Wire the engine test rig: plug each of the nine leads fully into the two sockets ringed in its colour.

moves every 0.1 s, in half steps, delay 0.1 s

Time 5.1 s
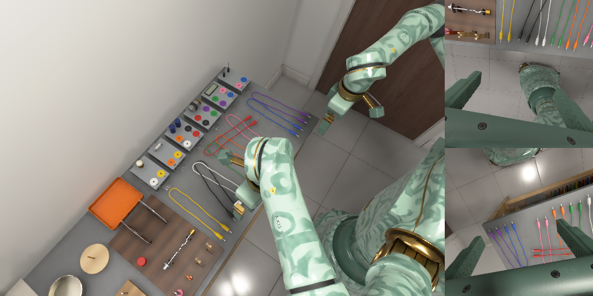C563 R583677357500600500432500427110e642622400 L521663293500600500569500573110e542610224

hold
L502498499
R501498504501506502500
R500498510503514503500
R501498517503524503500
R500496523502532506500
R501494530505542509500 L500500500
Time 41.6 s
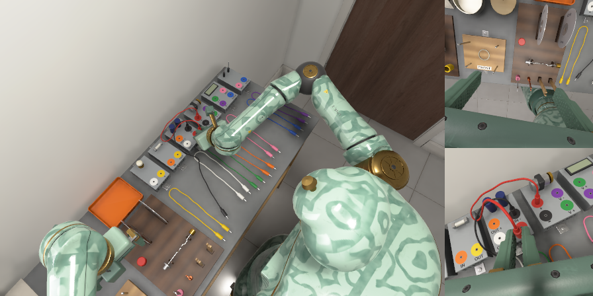C563 R480718373456571555578500563010e563655379 L445668258500600500567500574110e463619188

R478522530
R490534513
R497536503
R500528500
R502522499
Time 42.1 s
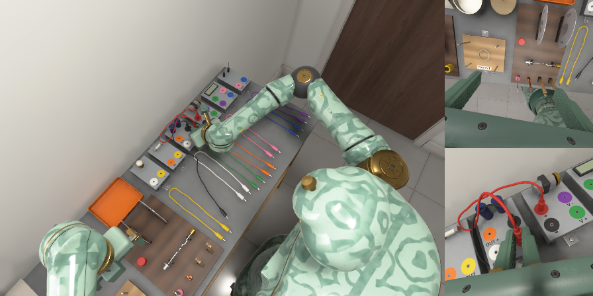C563 R476725378455570555578500563010e561658378 L445668258500600500567500574110e463619188

R502516499
R503514500
R503512500
R503512500
R500508500
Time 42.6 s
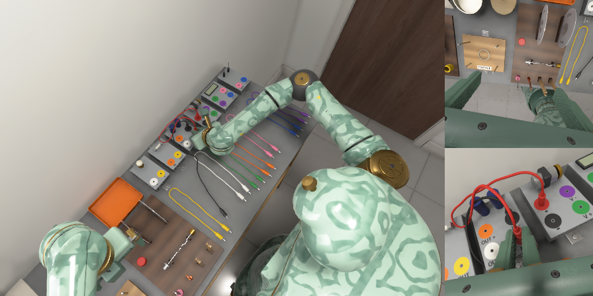C563 R476729378455570555578500563010e560661378 L445667257500600500567500574110e463619188

hold
hold
R501512502
R501518502
R500524500
R500530500
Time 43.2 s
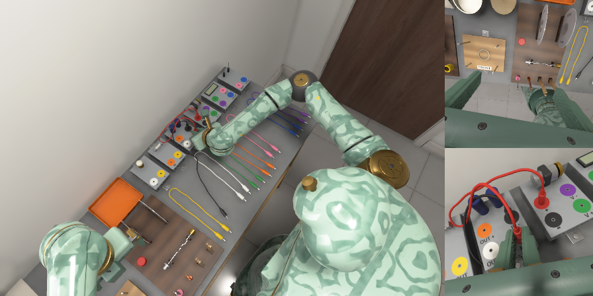C563 R476730378455570556578500563010e560662378 L445668257500600500567500574110e463619188

R501530502
R501520502
R500508500
R500498500
R500494500
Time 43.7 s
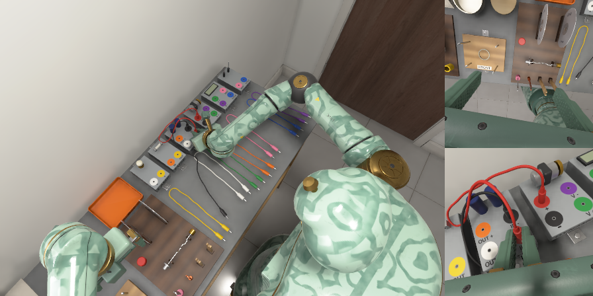C563 R476732378454569556578500563010e560663377 L445668257500600500567500574110e463619188

hold
hold
hold
R502498499500500500500
hold
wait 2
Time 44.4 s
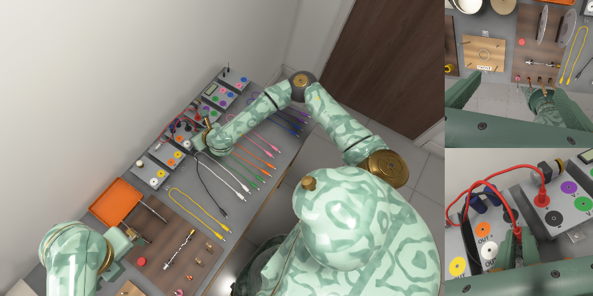C563 R476732378456571555578500563010e560663378 L445668258500600500567500574110e463619188

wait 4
R502498499500500500510
hold
hold
R505488493
R515470483501500502503e502460499
R521456472493500495500e503444497
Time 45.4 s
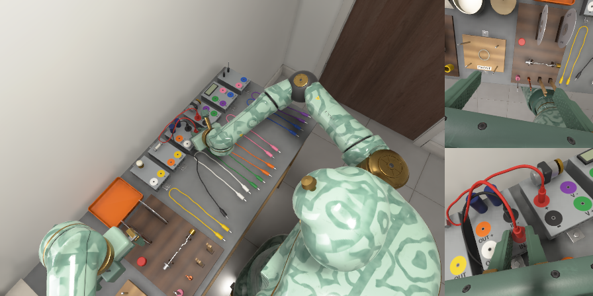C563 R477730377455571555578500563023e560659378 L445668258500600500567500574110e463619188

R526450462482502484500
R529454443470504475500
R531460424465504472500
R534470408463504470500
R535480397461504470500
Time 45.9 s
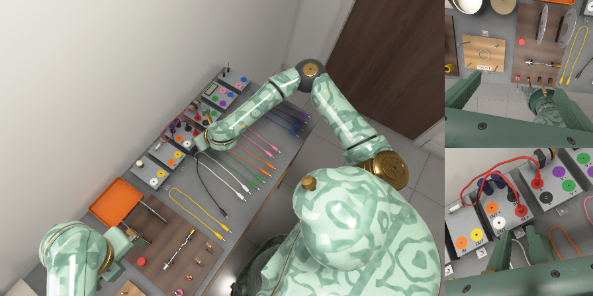C563 R484719364468585541579500561023e561650377 L445668258500600500567500574110e463619188

R533492388461504470500
R533504384461504470500
R531514382461502470500
R531520385459502471500
R529528389460504473500
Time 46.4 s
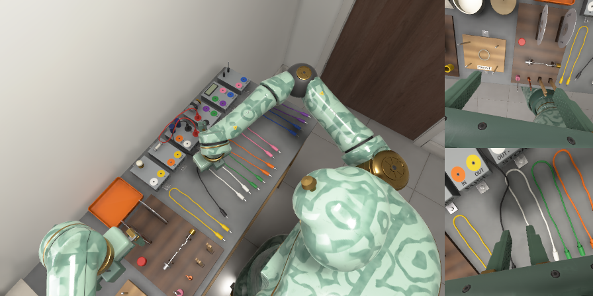C563 R492718335494599508581500559023e554651372 L445668258500600500567500574110e463619188

R527534396460504473500
R524538412459504471500
R521538427459504471500
R517534445464504478500
R512528467472502484500
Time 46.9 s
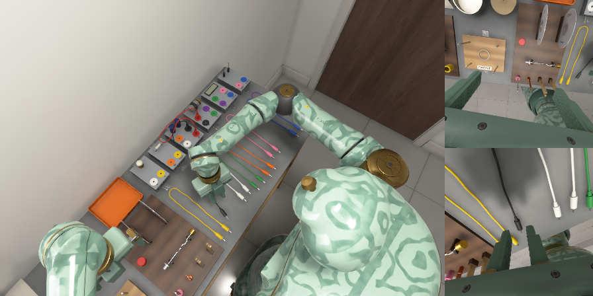C563 R499727309520594472583499556023e547667368 L445668258500600500567500574110e463619188

R509518485481502489500
R503506495
hold
hold
R502502499499500498500
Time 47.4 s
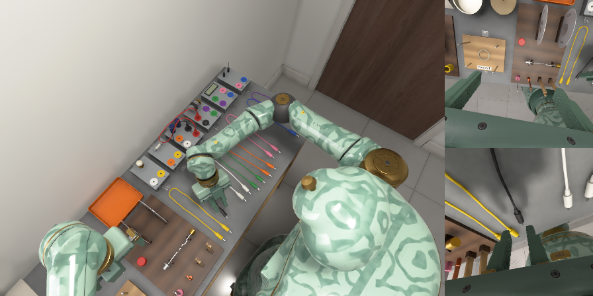C563 R501731305527587458584500555023e547674367 L445668258500600500567500574110e463619188

R508514494488496492500
R514528489477492485500
R512536490474492480500
R508538494474492480500
R505530496483496488500
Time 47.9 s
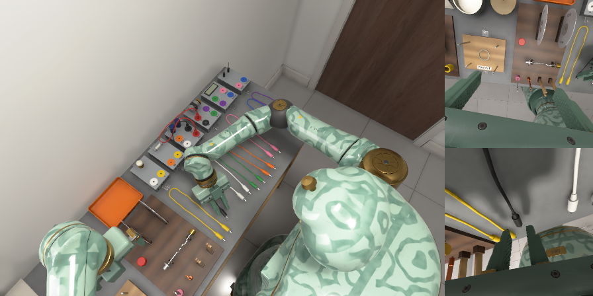C563 R503737303539575446581500559023e545683363 L445668258500600500567500574110e463619188

R504520499
R503510500
hold
hold
R500504500503500500476
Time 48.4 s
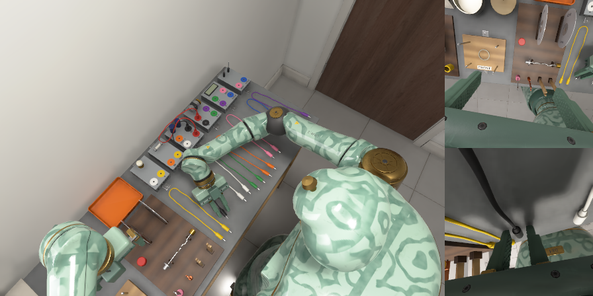C563 R503740303542570443580500560023e545684362 L445667257500600500567500574110e463619188

hold
hold
hold
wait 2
R501486504511496507500
R500468510520490515500
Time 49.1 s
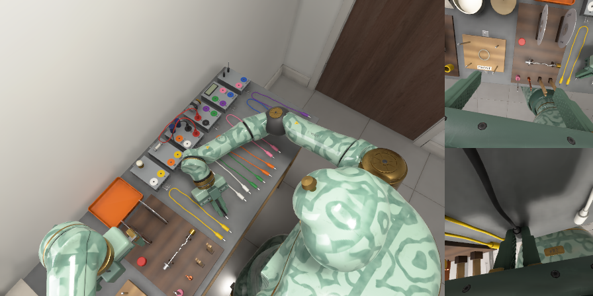C563 R503740303542571444580500560010e545684362 L445668257500600500567500574110e463619188

R500448526526486523500
R498440542531486526500
R498438561534484529500
R499440578532484531500
R498444594531484532500
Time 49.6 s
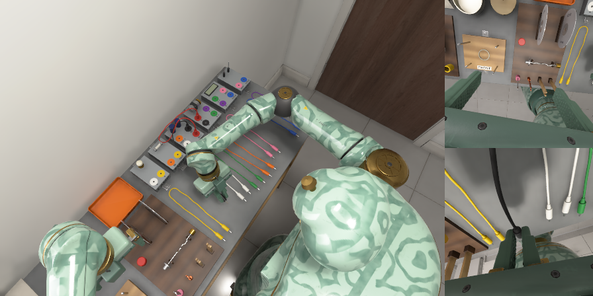C563 R502726314528592472571500570010e547667368 L445668258500600500567500574110e463619188

R499450604531482532500
R498456612529482533500
R496460616528484534500
R497466618528484534500
R497474621527484537500
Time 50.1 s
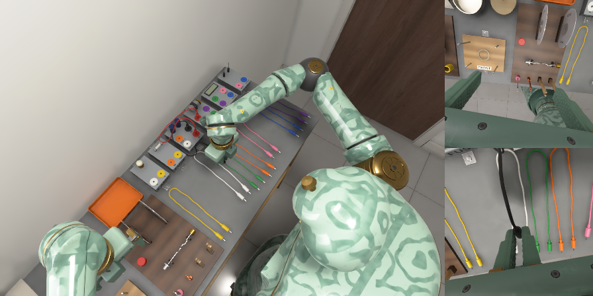C563 R502714344499600501559500580010e564650378 L445668258500600500567500574110e463619188

R495482615526484538500
R494490610524486537500
R492500602523486538500
R490508590521484539500
R486518575520484541500
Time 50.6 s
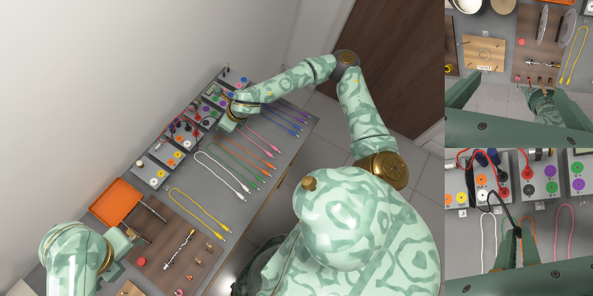C563 R500711375462590520547500588010e587651386 L445668258500600500567500574110e463619188

R485524558520484541500
R488528536515486534500
R491526518510490525500
R495516507507496515500
R497504500502498506500
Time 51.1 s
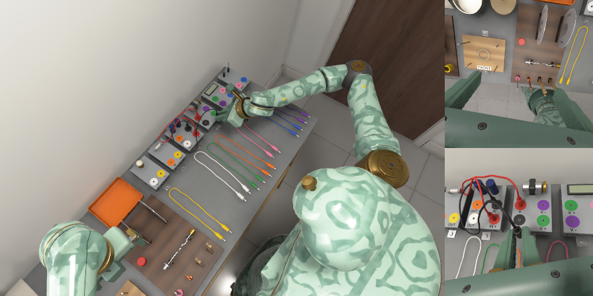C563 R497717386435572525536499593010e602663388 L445668258500600500567500574110e463619188

hold
R502500499
R498500501
R478500508
R456502515
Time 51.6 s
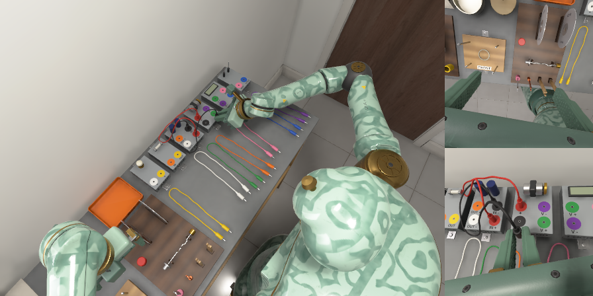C563 R496717386434571525535500594010e602665388 L445668258500600500567500574110e463619188

R451508516499500498500e452498498
R459516513e456502497
R475528507e472514497
R493540503e486522498
R498534501
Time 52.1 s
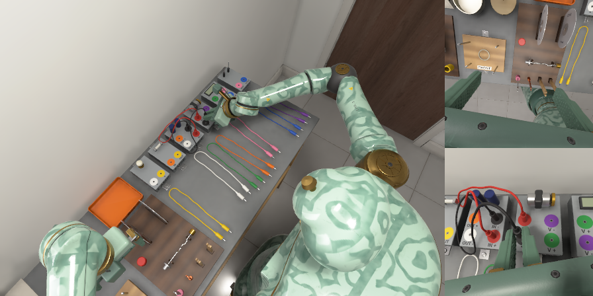C563 R485723390435572525535500594010e592666388 L445668258500600500567500574110e463619188

R502526499
R502516499
R502516499
R500518500
R502526499
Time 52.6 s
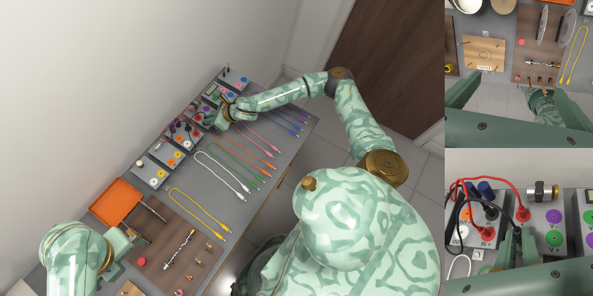C563 R485729390434571525535500594010e591671388 L445668257500600500567500574110e463619188

R503532497
R503532497
R504532499
R504528499
R503510497
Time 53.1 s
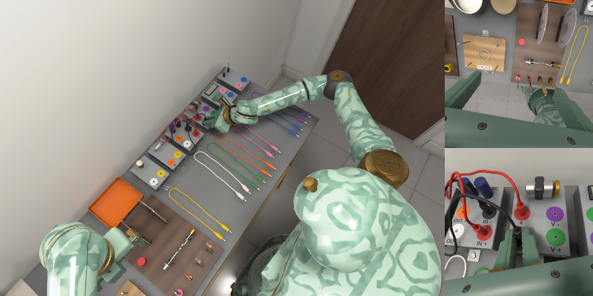C563 R485732390432569526535500594010e591673387 L445668257500600500567500574110e463619188

R503498497
R503496497
hold
hold
hold
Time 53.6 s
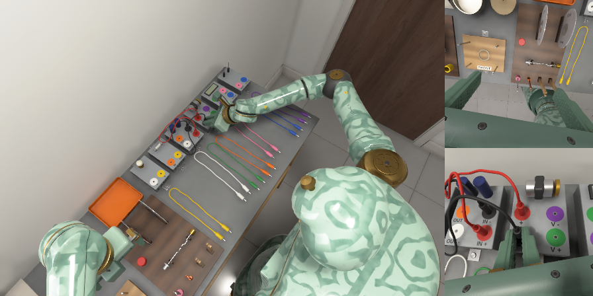C563 R485732390434571525535500594010e591672388 L445668258500600500567500574110e463619188

R502498499500500500500
hold
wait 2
R502498499500500500510
hold
hold
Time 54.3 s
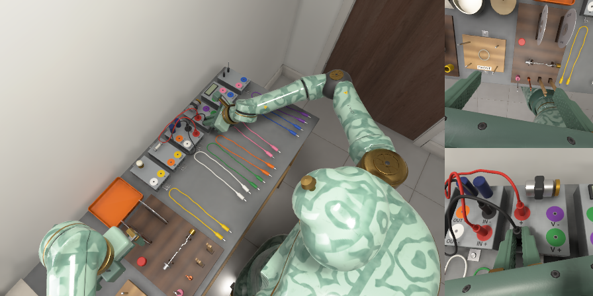C563 R485732390434571525535500594012e591672387 L445668258500600500567500574110e463619188

hold
hold
R512484496
R525466490499500498503
R537454486494504487500
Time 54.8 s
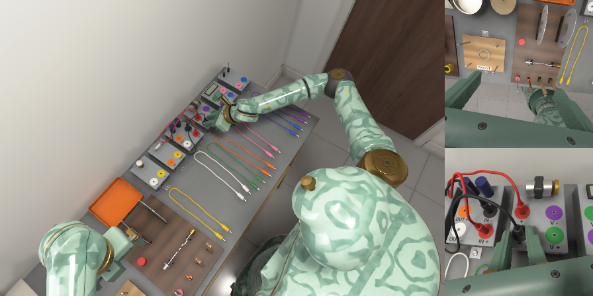C563 R488728389434571525535500594022e593670388 L445668258500600500567500574110e463619188

R546450484489510473500
R559454478484512464500
R574460474482514458500
R586472470479514458500
R593482469478514456500e513458497
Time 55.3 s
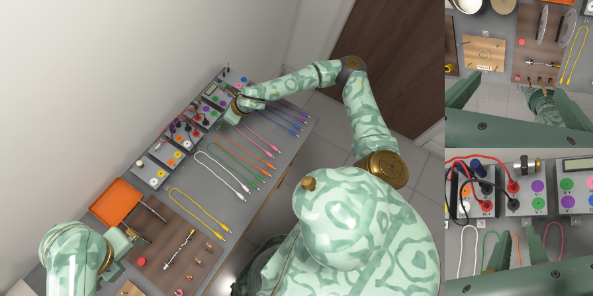C563 R502717384459589520544500590023e595659388 L445668258500600500567500574110e463619188

R597494468476516458500e515464496
R599504467476516458500
R600514465473514457500
R598524465472514459500
R590528469472516459500
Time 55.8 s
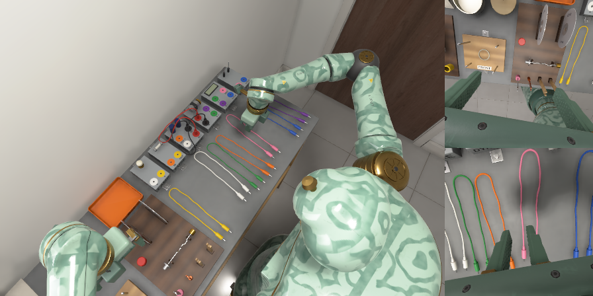C563 R529718375497600501556501583023e601652387 L445668257500600500567500574110e463619188

R581532470470516460500
R570536472470514463500
R560538475470514463500
R539532481475512469500
R523524487481510477500
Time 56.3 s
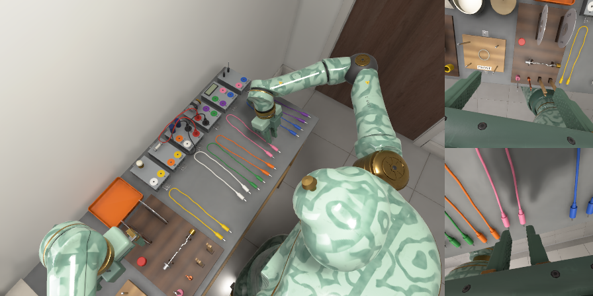C563 R548728368530591472567501574023e602656388 L445668258500600500567500574110e463619188

R512514493489506486500
hold
hold
hold
R504514499490496490500
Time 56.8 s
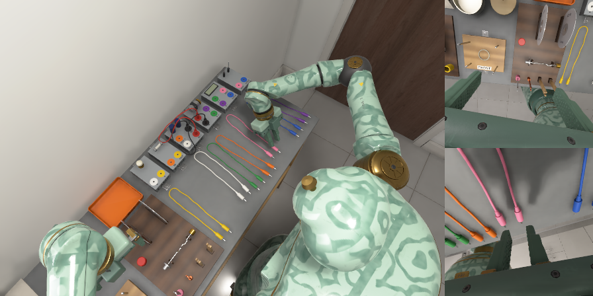C563 R550731367536586465570500571023e599659388 L445668258500600500567500574110e463619188

R508528501479494481500
R507536502477494475500
R504538502478494476500
R503530500489496486500
R502520499496500495500
